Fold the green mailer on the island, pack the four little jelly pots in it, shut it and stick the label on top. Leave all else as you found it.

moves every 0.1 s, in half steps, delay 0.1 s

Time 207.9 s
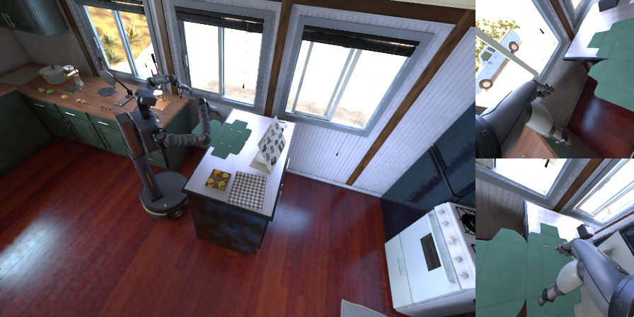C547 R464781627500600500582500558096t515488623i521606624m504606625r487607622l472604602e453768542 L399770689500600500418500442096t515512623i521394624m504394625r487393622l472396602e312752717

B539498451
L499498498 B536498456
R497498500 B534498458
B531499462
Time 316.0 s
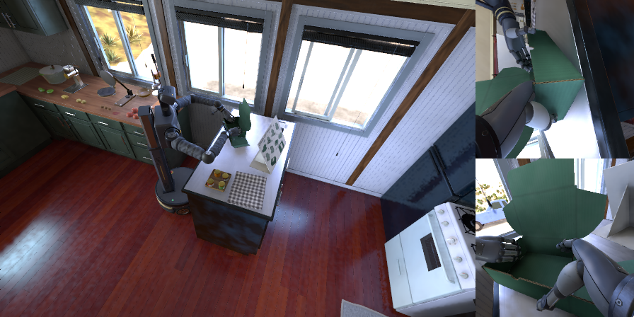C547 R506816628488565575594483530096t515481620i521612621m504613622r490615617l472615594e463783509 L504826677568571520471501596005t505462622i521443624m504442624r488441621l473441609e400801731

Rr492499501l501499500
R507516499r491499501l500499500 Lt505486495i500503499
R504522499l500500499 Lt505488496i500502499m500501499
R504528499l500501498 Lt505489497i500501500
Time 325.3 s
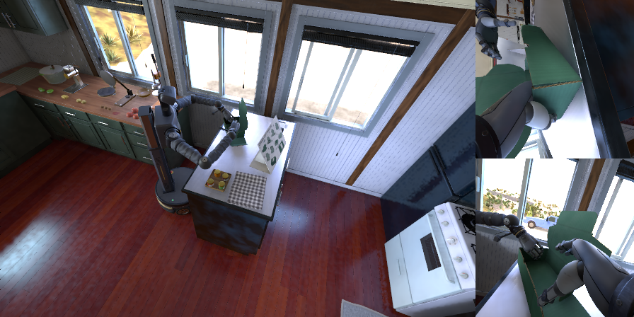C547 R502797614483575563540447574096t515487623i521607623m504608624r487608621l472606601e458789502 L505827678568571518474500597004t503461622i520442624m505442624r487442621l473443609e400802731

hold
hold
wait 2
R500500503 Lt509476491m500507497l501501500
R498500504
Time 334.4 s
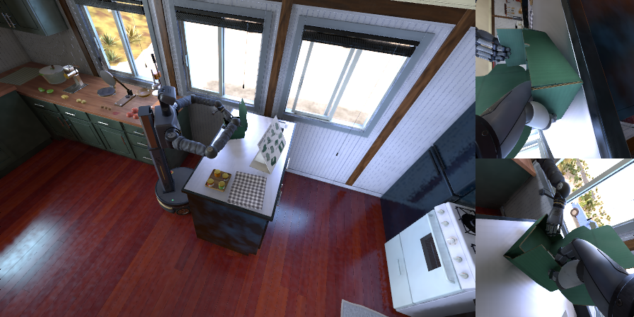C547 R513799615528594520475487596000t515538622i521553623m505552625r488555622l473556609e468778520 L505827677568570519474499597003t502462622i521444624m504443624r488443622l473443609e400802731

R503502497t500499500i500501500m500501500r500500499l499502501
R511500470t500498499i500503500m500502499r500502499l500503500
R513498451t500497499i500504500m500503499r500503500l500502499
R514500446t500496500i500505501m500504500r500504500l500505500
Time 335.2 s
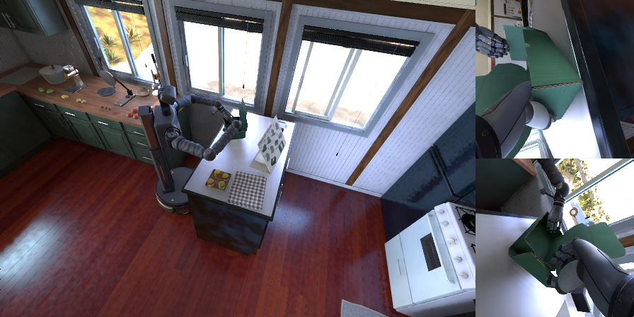C547 R515797604529593521476486596029t515524623i521568625m505566625r488567622l473569610e465778513 L505827677568570520474498597003t502462622i521444624m504443624r488443622l473443609e400801731

Rt500499500m500503500
Ri500501500
hold
Ll502502499
hold
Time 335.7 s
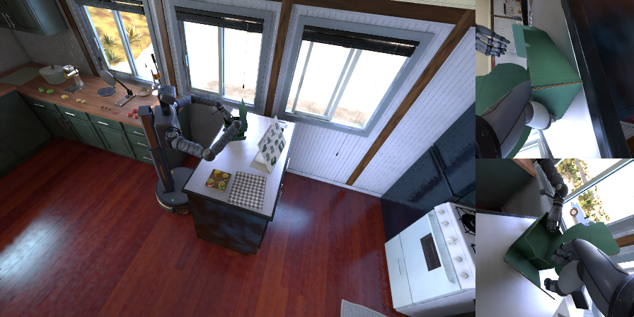C547 R516796602529594521476486596042t515518624i521575625m504575625r488575622l473578610e464778512 L505827677568570520474498597003t502462622i521444624m504443624r488443622l473443609e400801731

R507506481503500503500t500503500r499499500l500499500
R517514440505498509500t500509499i500497500m500498500
R525524410509496513500t500503500i500499500m500499500 Ll500501500
R527530403509496516500t500498500
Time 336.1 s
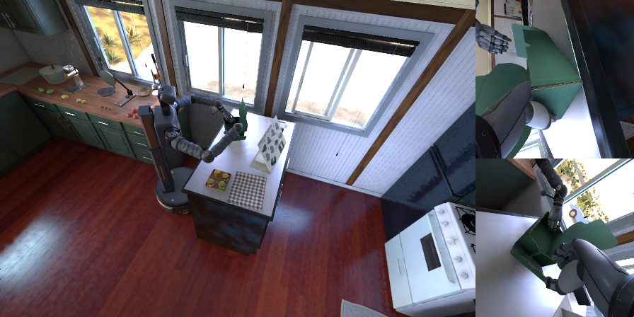C547 R517798593525594523475483595035t515523624i521573625m504574625r487575622l473577610e463780509 L505827677568570520474498597003t502462622i521444624m504443624r488443622l473443609e400801731

R521548424509496516500i500502500m500501500r500501500e479524473
R515574456512498516500e488530484
R508592488513498515500
R500596513516496515500
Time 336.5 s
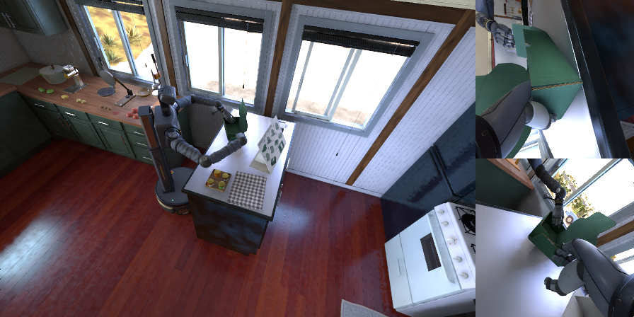C547 R520810579513594532476471593040t515520624i521575625m504575625r487575622l473577610e459786503 L505827677568570520474498596003t502462622i521444624m504443624r488443622l473443609e400802731

R494580536516496513500 Lt517462480i499515493m500508496r500505498l500501500
R493556553515498511500
R496528559518498506500t500496500i500503500m500503500r500503500l500504500
R502506551524496500500m500504500
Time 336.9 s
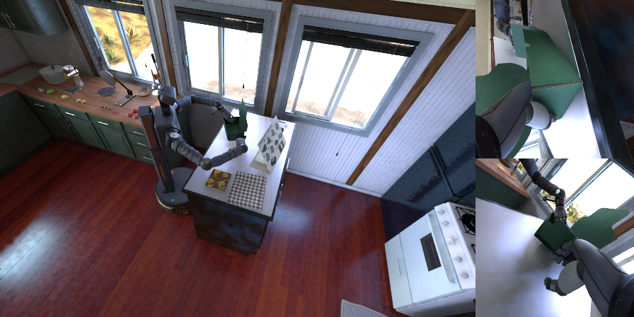C547 R519825588503590544477458588040t515519624i521575625m504575625r487576622l473577610e459797506 L505827677568570520474498597003t503461622i519444624m504443624r487442622l473442609e400802731

R505488546530494495500t500491500i500508500m500510500r500508500l500508500
R508478549532494491500m500510500e507520523
R509476550531494489500t500493500i500507500m500510500r500507499l500506500
R509474550529494488500t500495500i500505500m500509500r500505499e507534536
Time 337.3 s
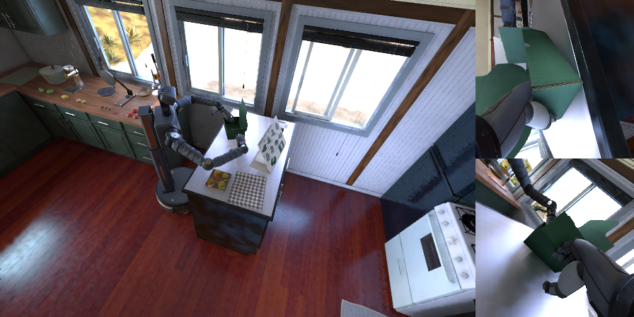C547 R520821599505577563471441575057t515511624i521583625m504584625r487583622l473586610e461803511 L505827677568570520474498597003t503461622i519444624m504443624r487442622l473443609e400802731

R508478552526494488500l500502499e508540543 Lt515463481r501506498l500502499
R507478554524494488500e509536547
R504480557516496488500l500501499e509526545
R501486560508498488500m499500500
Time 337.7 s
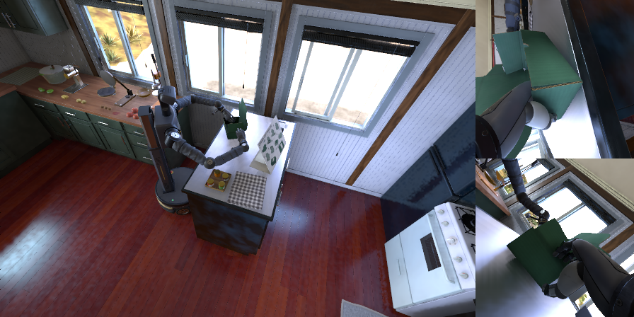C547 R521815611508563577462431561066t515507624i521585625m504591625r487587621l473586610e463810520 L505827678568570519474498597003t503462622i519444624m504443624r488443622l473443609e400802731

R497494564502500487500m500496500l499503499
R492504570i501512501 Lt516462480
R491512560i501521502m500497500
R492514546i501530504 L501522492r500504498
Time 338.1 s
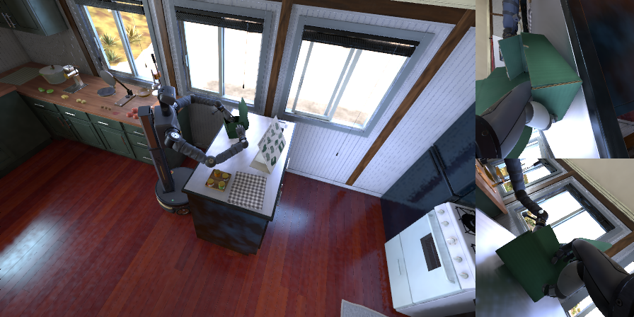C547 R521812619513560579457431559052t515507624i520561620m504588625r487587621l473585610e464812526 L505827679568570521473497596004t503464623i519446623m504445623r488445621l473444608e400801731

Ri501537505 L500522487
Ri501543504
Ri502547503 Lt516459479
Ri502550501
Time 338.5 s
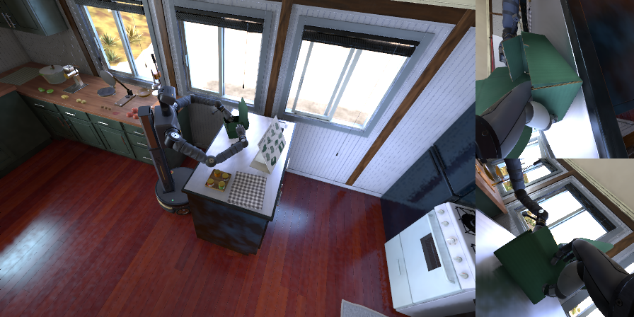C547 R521812620513560579457432559052t515507624i520560619m504587625r487587621l473585610e465812527 L504827680568570521472497596004t503465623i519446623m504445623r487446621l473444608e399801732

Ri502552500
R495516534496498501500i502553498
R503516556486496496500 L501522483
R513514568474498491500t500501500i501522497m500499500r501499500l499502499 Lt516461480m500507496r501505498
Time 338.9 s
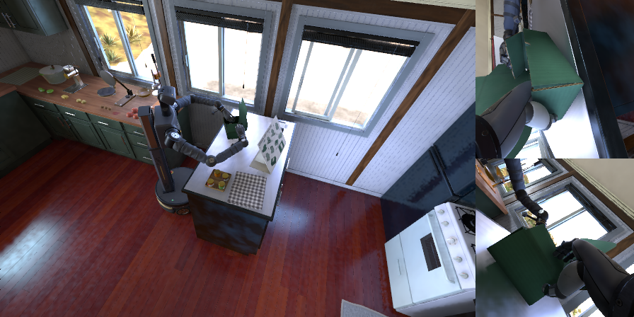C547 R520813624511561578456432559073t515507624i522603622m504587625r487587621l473585610e465812528 L504827678569570520474498597003t503463623i519446623m504444624r487444621l473444609e399802732

R510506536470508489500t500506501i499491504r501498500 Lt516461480m500507497r501504498
R493512519471514488500t501515500i499479506m500498500l499502499e506464476 Lt516460480
R487516509471516488500i499482504e500466463 Lm501506497r500503499
R485516505472518489500i500489502e499472469 Lr500503499
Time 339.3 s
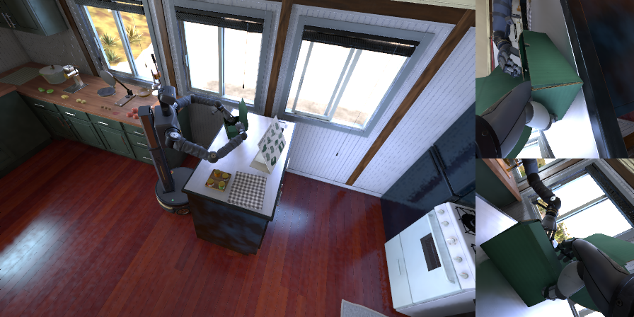C547 R521814629523575562456451575074t513503624i521597624m504586625r488586621l473584611e468804531 L504827679568570521472497596003t503464623i519446623m504445624r488444621l473444608e400801731

R487518503474518488500i500493501e499468472
R487518500475518487500e499466474
R489520499478516487500
R489522499481514487500
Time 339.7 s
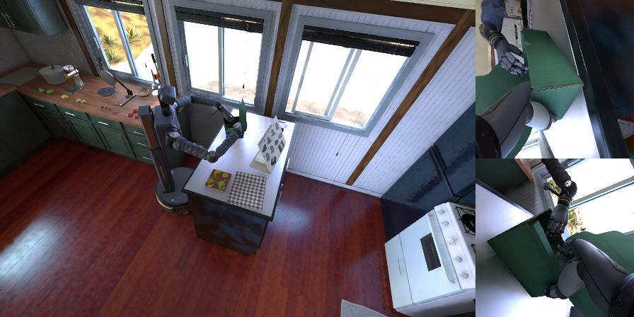C547 R519817629538582543463471588067t511507624i522592625m504585625r488586621l473584611e468797525 L504827678569570520474498596003t503463623i519446623m504444624r487444621l473444608e400801731

R492526497483514486500
R495528494484514487500
R498520494491508492500
R502512496496504498500t505509500i500496500m500497500r500497500l499501499
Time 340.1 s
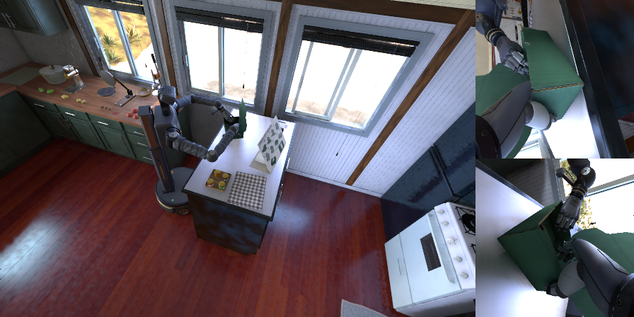C547 R518820627550581529469486594060t511512624i521589625m504585625r488586621l473584611e468792522 L504827678569570520474498597003t503463623i519446623m504444624r487444621l473444609e400801731

Rt504510500i500495500m500496500l499500499
Rt504510500i500494500m500496500r500496500l499500498
Rt504512499i500493500m500496500l499501498
R502508499t504514499i499493500r500497500l499500498
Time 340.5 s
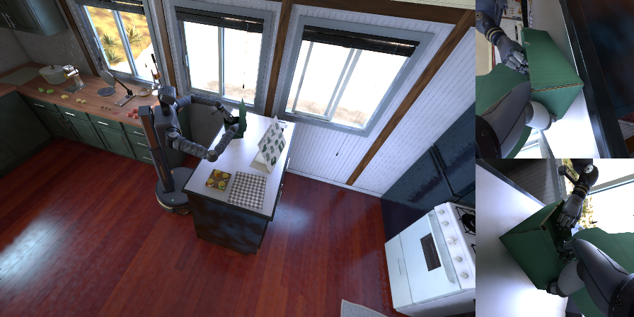C547 R518821627551581528469487594055t511514624i521587625m504581625r488582621l473582611e468792522 L504827678569570520474498597003t503463623i519446623m504444624r487444621l473444609e400801731

Rt504515498i499492500m500497499
R495510497499504498500t505517498i499492500m500497499r500498500l500499500
R484516490493512492500t505518498i500492500m500497500r499498500l500498500
R481518490492516488500t506520497i500492499m500497500r499498500
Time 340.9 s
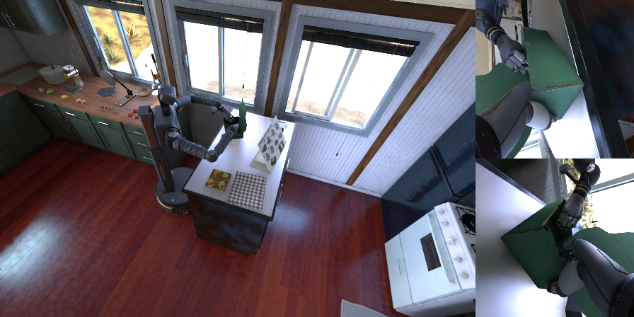C547 R518821626553581526471488595048t510517624i521583626m504577624r488579621l472582609e468791521 L504827678569570520474498597003t503463623i519446623m504444624r487443621l473443609e400801731

R486516493494512487500t507519497i500491499m500496500r500497500l500497500
R495514494497506487500t508520496i500491499m500496499r500496500l500497500e496492490
R496512495498504489500t509521496i500490499m500495499r500496500l500496500e495498488
R496508495499504490500t510521496i500490499m500496500r500496500l500496500e495500488
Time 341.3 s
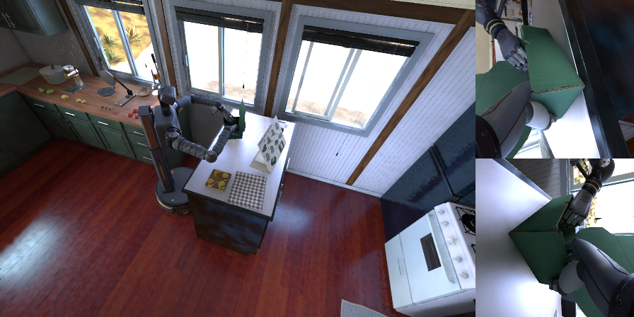C547 R516823624564575518478495597036t508524623i521577625m504573624r487576621l472578609e467789518 L504827678569569519475498597003t503463623i519446623m504444624r487443621l473443609e399802731

R498504494500502494500t510522495i499490499m500496500r500497500l500496500e496502493
R498500494500500497500t509523494i499490498m500495500r500496500l500496500
R498496494t508523493i499490498m500495499r500496500l500496500
R499492496t507523492i500490498m500495499r500496500l500496500
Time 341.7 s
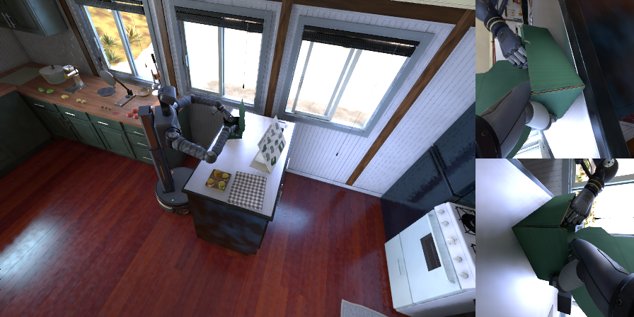C547 R516822622568571517479496598023t512530623i521570624m504567624r487571621l472573609e466789516 L504827678569569519476498597003t503463623i519446623m504444624r487443621l473443609e399802731

R499490498t505523492i500491498m500496499r500496500l500497500
R497492500t504523492i500491498m501496500l500497500
Rt504524491i500491498m501496500r500497500l500497500
R497502503t504525490i500489497m500495499r500497500l500497500
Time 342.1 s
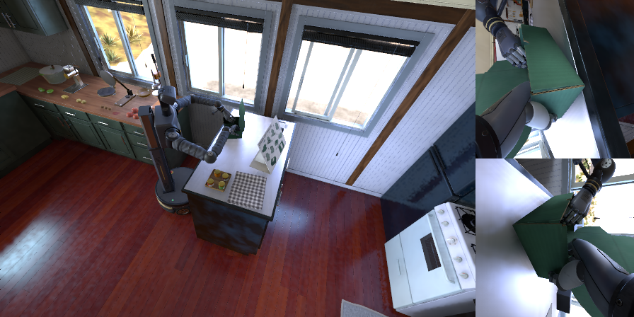C547 R517821621568571517479497598014t513535623i521566624m504562623r487566621l472569609e466788515 L504827678570569518476499597003t503462622i519445623m504444624r487443621l473443609e399802731

R495510504t504526489i499488496m500494498r500497500l500497500
R495518504t504528488i499488496m500494498r500497500l500497500
R495526504t505529487i499488496m500494498
R495530504t506530486
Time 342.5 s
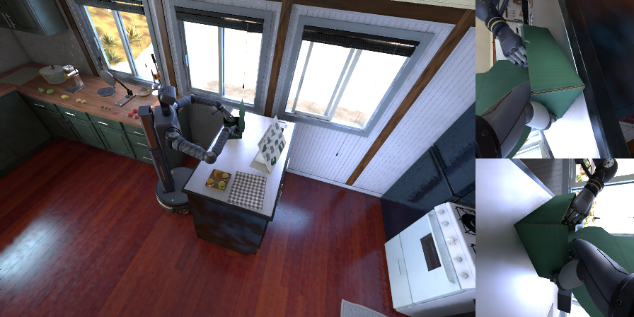C547 R516822621568571517479496598012t512536623i521564624m504560623r487563621l472565609e465789515 L504827678570569518476499597003t503463622i519445623m504444624r487443621l473443609e399802731

R497540505t507531486i500488497m500494498
R497548505t509532485i500488496
R497554508t510532484
Rt512532484i500490496m501495498
